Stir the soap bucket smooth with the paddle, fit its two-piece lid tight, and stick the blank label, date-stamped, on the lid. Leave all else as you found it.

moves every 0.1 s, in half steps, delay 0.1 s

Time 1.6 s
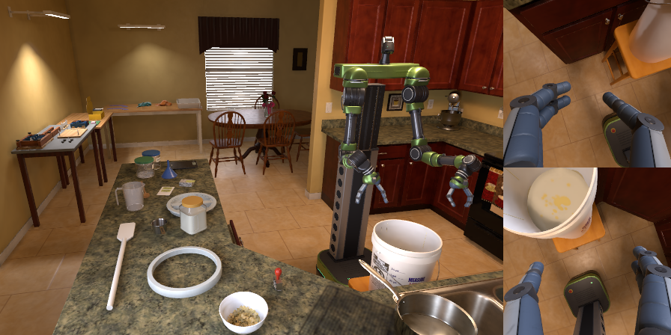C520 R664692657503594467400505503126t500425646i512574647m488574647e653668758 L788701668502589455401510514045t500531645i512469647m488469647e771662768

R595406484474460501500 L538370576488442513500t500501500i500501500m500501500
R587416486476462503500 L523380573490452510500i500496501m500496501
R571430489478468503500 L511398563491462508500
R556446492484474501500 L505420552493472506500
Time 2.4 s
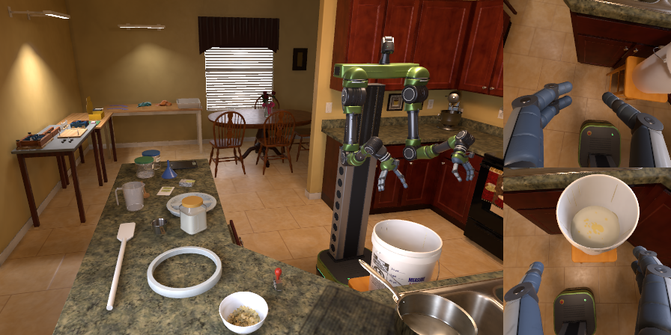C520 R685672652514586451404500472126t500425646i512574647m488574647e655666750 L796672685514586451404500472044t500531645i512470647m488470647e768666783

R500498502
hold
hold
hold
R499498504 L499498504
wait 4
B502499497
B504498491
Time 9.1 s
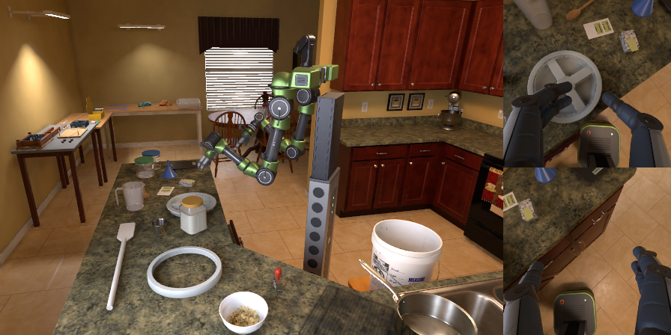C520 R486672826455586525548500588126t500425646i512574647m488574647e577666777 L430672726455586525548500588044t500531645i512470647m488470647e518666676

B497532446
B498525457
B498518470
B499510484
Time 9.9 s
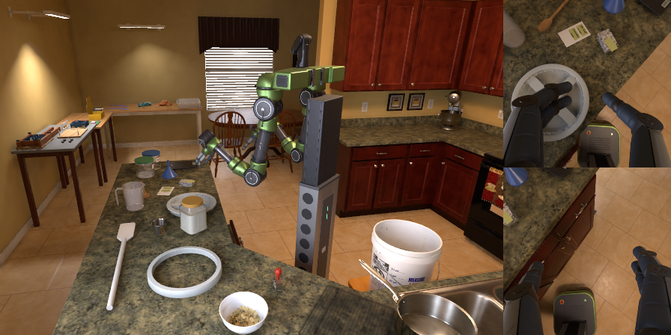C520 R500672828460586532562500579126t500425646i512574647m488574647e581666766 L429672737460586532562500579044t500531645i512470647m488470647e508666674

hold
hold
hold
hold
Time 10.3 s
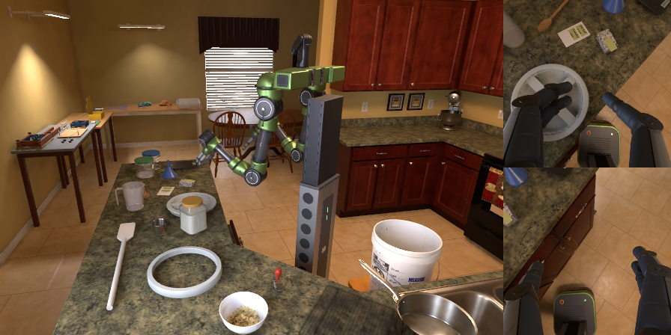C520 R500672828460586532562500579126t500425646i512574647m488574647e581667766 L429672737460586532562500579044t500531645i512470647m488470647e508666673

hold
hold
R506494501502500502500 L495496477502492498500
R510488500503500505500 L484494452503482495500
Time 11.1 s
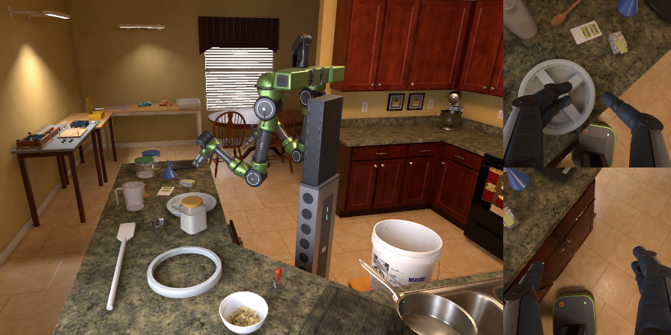C520 R501670828457584534562500579126t500425646i512574647m488574647e582667765 L425671727459587528550496586044t500531645i512470647m488470647e509667671

R509462502512500516500 L441484345509436486500
R506456501513500516500 L440484341509436484500
R504452501514500518500 L440484339509436484500
R504446501514500519500 L440484339509436484500
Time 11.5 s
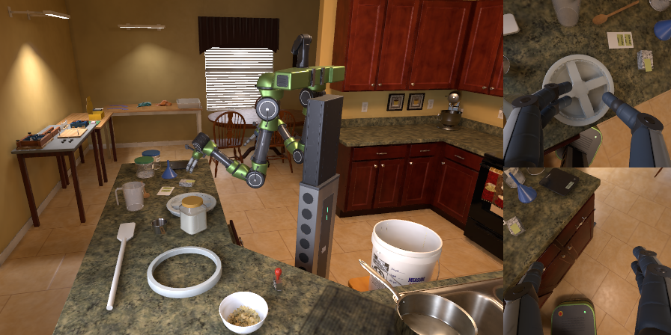C520 R502664829451578539562500579126t500425646i512574647m488574647e584667763 L415669703458589519519488597044t500531645i512470647m488470647e509667668

R502444502514500519500 L440484339509434486500
R502440500515500521500 L440484339509434486500
R500438500517500521500 L440484339509434484500
R500438500517500521500 L438482339509434484500
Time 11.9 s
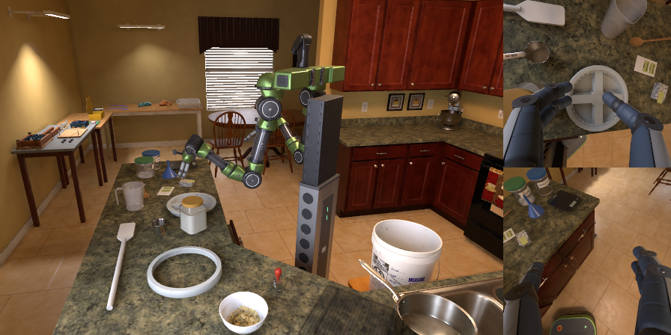C520 R502654829442568545562500579126t500425646i512574647m488574647e586667761 L404666674462592509478482596044t500531645i512470647m488470647e500665662

R498438500516500519500 L437482337509434484500
R498438498514500519500 L440482339509436486500
R496438499514500519500 L440482339507436486500
R496438501514500519500 L440482339507436486500
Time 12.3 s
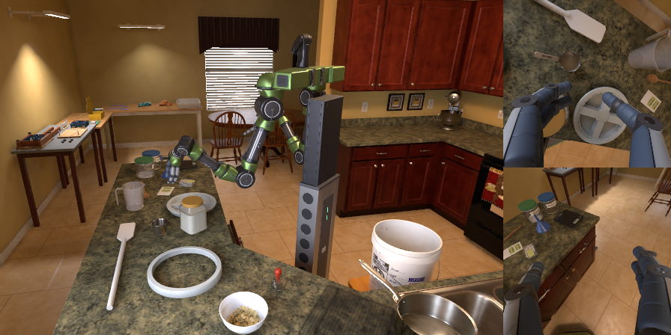C520 R501644829435557551562500579126t500425646i512574647m488574647e586667761 L394664649469595502444480581044t500531645i512470647m488470647e489661655

R496438501514500519500 L438482339507434484500
R498440500514500519500 L440482339509434484500
R498442500514500518500 L438482339509434484500
R498446500514500518500 L440482339509436486500
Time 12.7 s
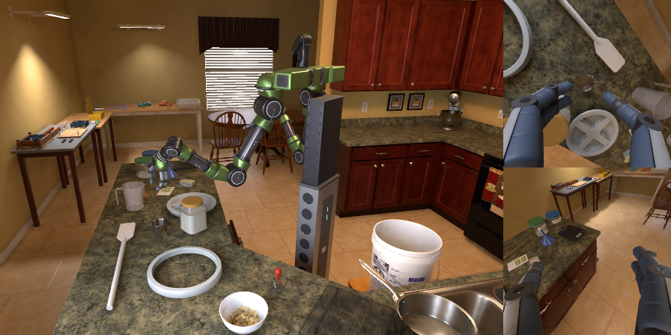C520 R500635829431547554562500579126t500425646i512574647m488574647e586667761 L385662626477597497421483558044t500531645i512470647m488470647e480655647

R496450501512500516500 L438482339507436486500
R498454500511500514500 L440482339507436486500
R498458500509500512500 L440482339507436484500
R500464500508500511500 L441482343507436484500
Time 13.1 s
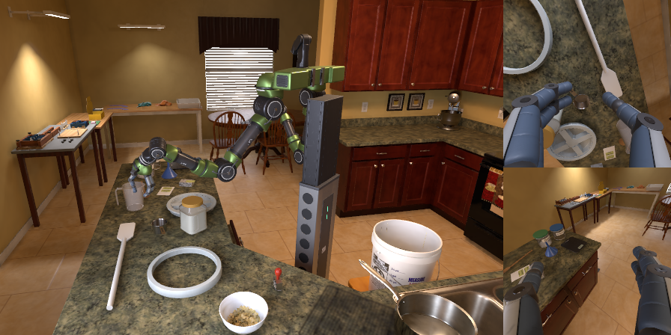C520 R499627829427537557562500579126t500425646i512574647m488574647e585667762 L375660600487599497404488526044t500531645i512470647m488470647e468643636

R500468500508500511500 L445482352507440486500
R500472502506500509500 L448482368506446489500
R500476502506500507500 L459486392504456491500
R502480502503500505500 L469488421503466493500
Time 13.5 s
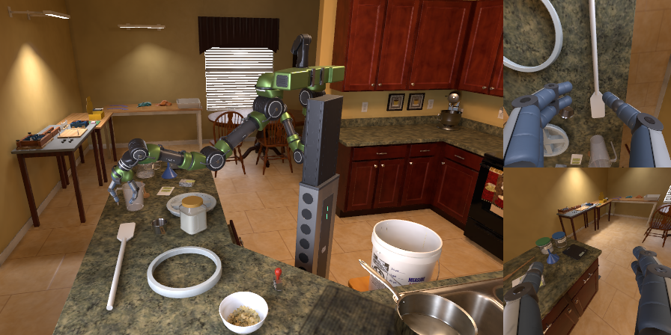C520 R498621829425531559562500579126t500425646i512574647m488574647e585667763 L365658576497600499400497492044t500531645i512470647m488470647e456623623

R502488502503500504500 L484492452
hold
hold
L502496500
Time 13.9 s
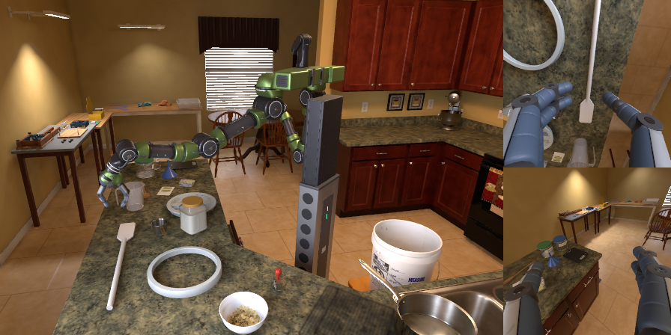C520 R498619829424528559562500579126t500425646i512574647m488574647e584667763 L361657565500600501403500477044t500531645i512470647m488470647e450608617

hold
hold
hold
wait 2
R507500503 L507496505
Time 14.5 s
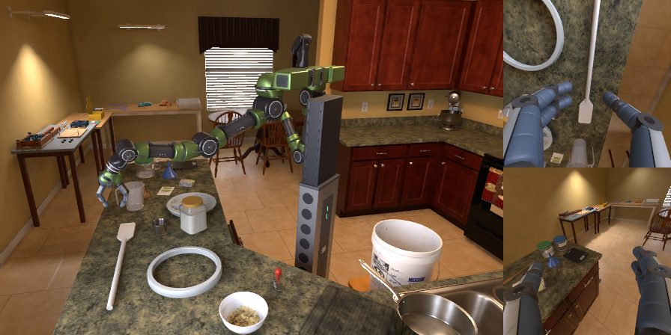C520 R498619829424528559562500579126t500425646i512574647m488574647e585667763 L361657565500600500403500477044t500531645i512470647m488470647e450608617

hold
hold
hold
hold
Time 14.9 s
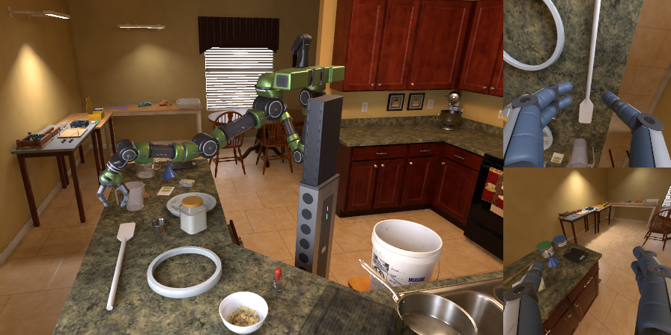C520 R498619830424528559562500579126t500425646i512574647m488574647e585667763 L361656566500600500403500477044t500531645i512470647m488470647e451609618

hold
R504504501 L504502501
R504514501e498514500 L504512501e498510500
R504526501e498528502 L504524501e498524500
R504540501e496544503 L504538501e498538500
R502552502e500552500 L504550501e498546500
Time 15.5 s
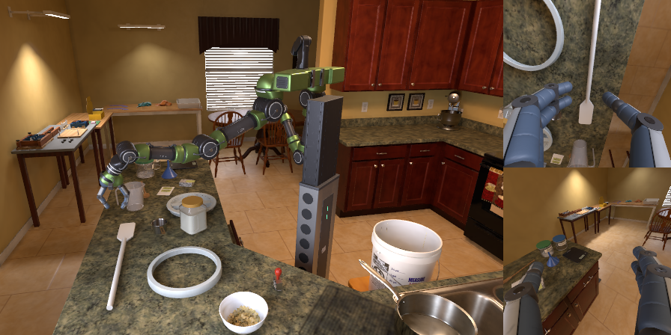C520 R498621830424528559562500579126t500425646i512574647m488574647e585669763 L361659566500600500403500477044t500531645i512470647m488470647e451610618

R502564500e504556491 L502562502e498552500
R502564500e505556493 L504562501e498552500
R504560499e503556495 L504558501e498552500
R504554501e500556500 L504552499e498552500
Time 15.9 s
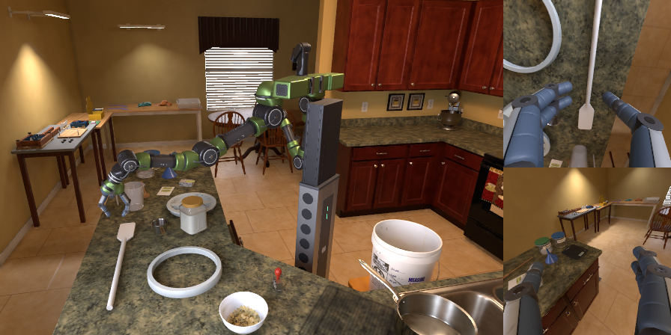C520 R498631830424528559562500579126t500425646i512574647m488574647e585677762 L361669566500600500403500477044t500531645i512470647m488470647e451619618

R504554501e500556500 L504552499e498552500
R504552501e498556502 L504550501e498552500
R504554501e500556500 L504552501e498552500
R504554501e498556500 L504550501e498552500
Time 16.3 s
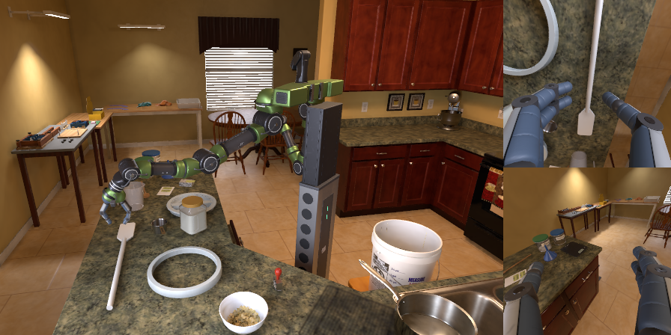C520 R498640830424528559562500579126t500425646i512574647m488574647e585686762 L361678566500600500403500477044t500531645i512470647m488470647e451627618

R504556499e500556500 L504554501e498552500
R504554499e498556502 L504552501e498552500
R504554499e498556500 L504552501e498552500
R504554501e500556500 L504554501e498552500
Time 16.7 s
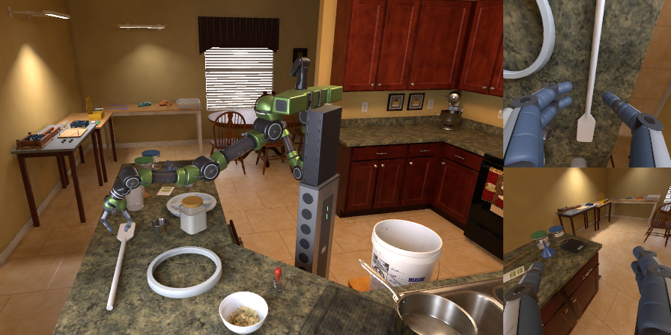C520 R498649830424528559562500579126t500425646i512574647m488574647e586695762 L361687566500600500403500477044t500531645i512470647m488470647e451636618

R504552501e498554502 L502550502e498550500
R504554501e500556500 L502554502e498550500
R502554502e498556502 L502550500e498550500
R502554500e498556502 L504552499e498552500
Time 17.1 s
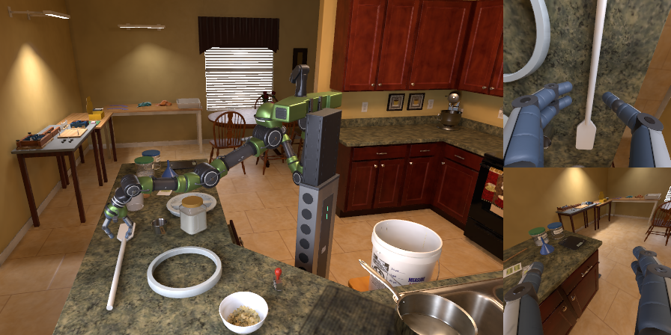C520 R498658830424528559562500579126t500425646i512574647m488574647e585703762 L361696566500600500403500477044t500531645i512470647m488470647e451645618

R502554500e498556500 L504552499e498552500
R504554499e500556500 L504552501e498552500
R504552501e498556502 L504550501e498552500
R504546501e495556507 L504544501e498552500
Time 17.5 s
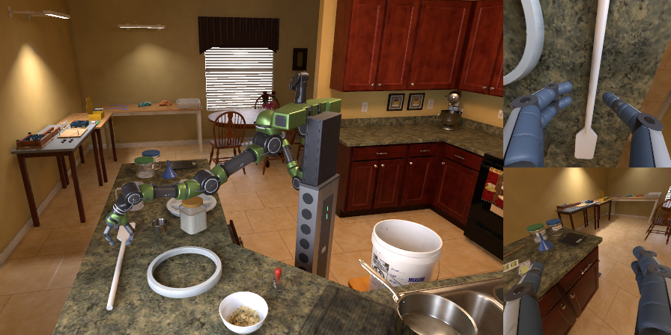C520 R498666830424528559562500579126t500425646i512574647m488574647e585712762 L361704565500600500403500477044t500531645i512470647m488470647e451654618

R504536501e492548512 L504534501e498544500
R502522502e494532509 L504520501e498528500
Re497516505
hold
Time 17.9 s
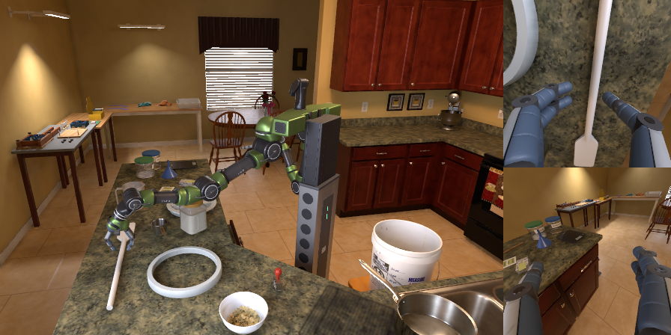C520 R498672830424528559562500579126t500425646i512574647m488574647e585720763 L361710566500600500403500477044t500531645i512470647m488470647e451662618

R504502499
hold
hold
hold
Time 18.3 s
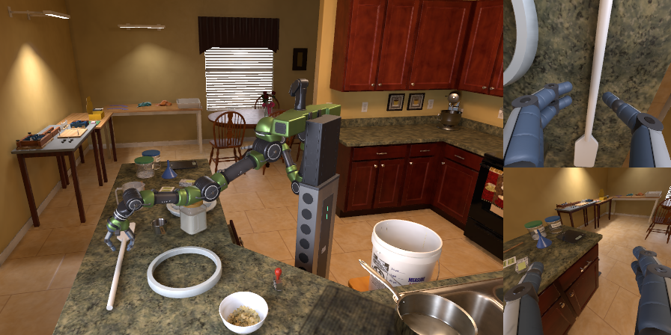C520 R498672830424528559562500579126t500425646i512574647m488574647e585721763 L362710566500600500403500477044t500531645i512470647m488470647e451662618

B501501500
B505507500
B509513500
B510515500
L496506499
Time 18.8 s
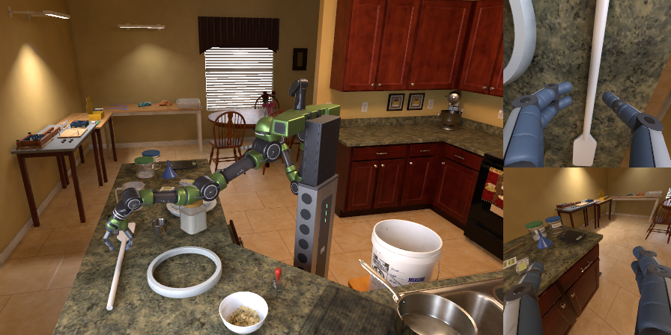C520 R495672829424528559562500579126t500425646i512574647m488574647e580721762 L358709565499600500403499477044t500531645i512470647m488470647e446662616

hold
hold
hold
hold
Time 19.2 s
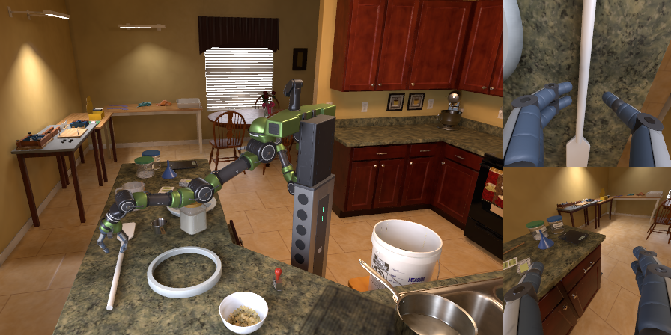C520 R492672828424528559562500579126t500425646i512574647m488574647e579721761 L355711564500600500403500477044t500531645i512470647m488470647e445663616

hold
hold
hold
hold
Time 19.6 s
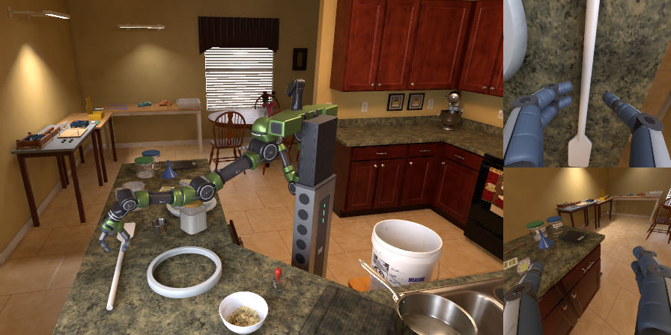C520 R492672828424528559562500579126t500425646i512574647m488574647e579721762 L356710564500600500403500477044t500531645i512470647m488470647e445662616

hold
hold
hold
hold
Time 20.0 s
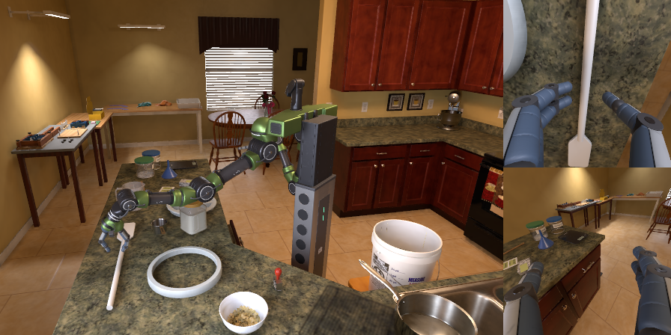C520 R493672828424528559562500579126t500425646i512574647m488574647e579721761 L356710564500600500403500477044t500531645i512470647m488470647e445662616

L504518501
L507540503
L509564504
L509576504
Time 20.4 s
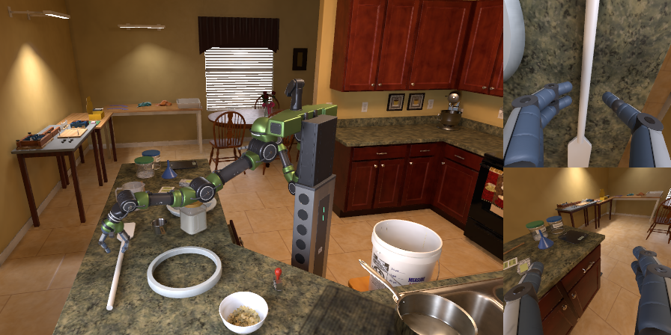C520 R493672828424528559562500579126t500425646i512574647m488574647e579721761 L356713564500600500403500477044t500531645i512470647m488470647e445663616

L509574504
L507564503500498500500
L504548501
L504536501
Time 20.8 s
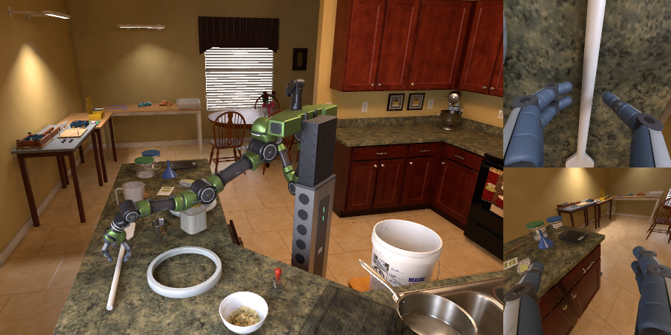C520 R493672828424528559562500579126t500425646i512574647m488574647e579721761 L357725564500600500403500477044t500531645i512470647m488470647e446665617

L504524501
hold
hold
L502498502
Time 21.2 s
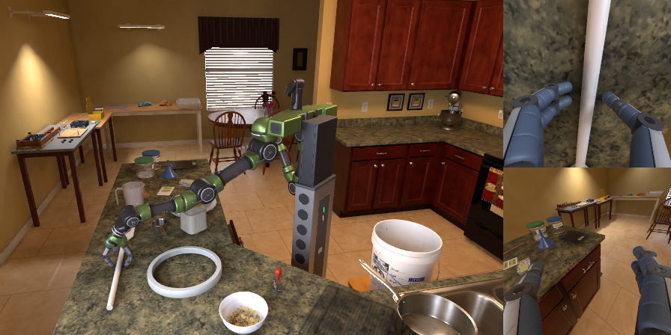C520 R493672828424528559562500579126t500425646i512574647m488574647e579721761 L357730564500600500403500477044t500531645i512470647m488470647e446665616

hold
hold
L504500501
L504504501
hold
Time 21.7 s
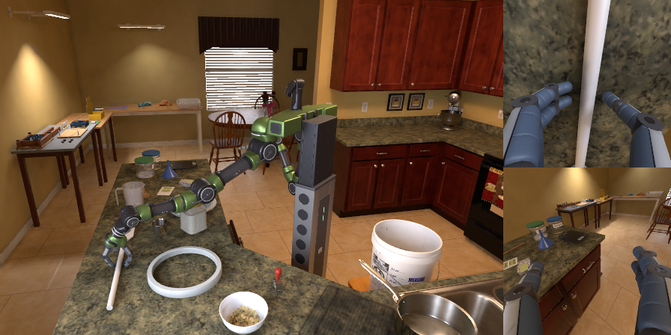C520 R493672828424528559562500579126t500425646i512574647m488574647e579721761 L357730565500600500403500477044t500531645i512470647m488470647e446664617

hold
hold
Lt500496500i500504500m500504500
L502498502i500505500m500505500
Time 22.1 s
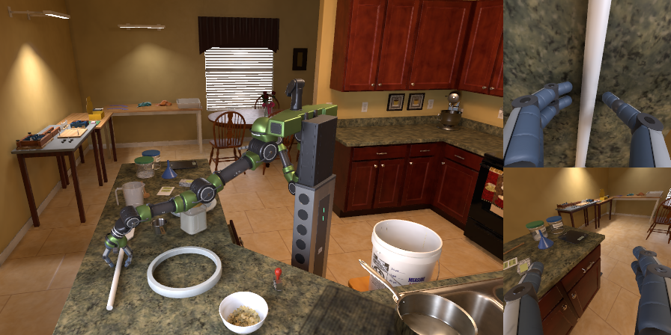C520 R493672828424528559562500579126t500425646i512574647m488574647e579721761 L357730565500600500403500477044t500531645i512470646m488470646e446664616

Lt500496500
Lt500496500i500505500m500505500
Lt500496500i500505500m500505500
Lt500496500
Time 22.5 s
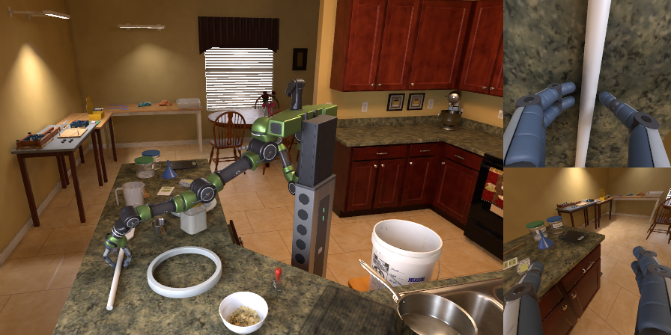C520 R493672828424528559562500579126t500425646i512574647m488574647e579721761 L357730565500600500403500477033t500526645i512476646m488476646e446664616

Lt500496500i500505500m500505500
Lt500496500i500504500m500505500
L504498499t500496500i500504500
Lt500496500i500504500m500505500
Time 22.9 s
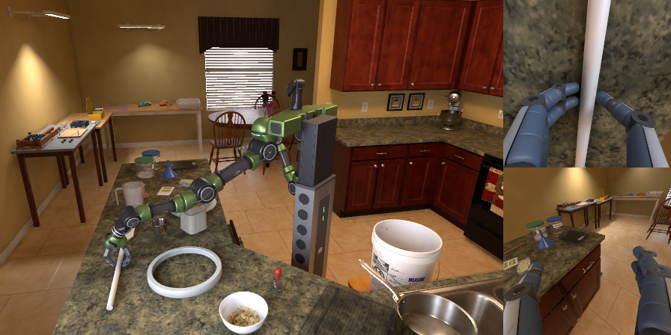C520 R493672828424528559562500579126t500425646i512574647m488574647e579721761 L357730565500600500403500477023t500521645i512481646m488481646e446664616

Lt500496500i500504500m500504500
Lt500501500i500505500m500499500
Lt500495499i500503499m500504499
Lt500484493i500511495m500512495
Lt500474487i500518491m500520491
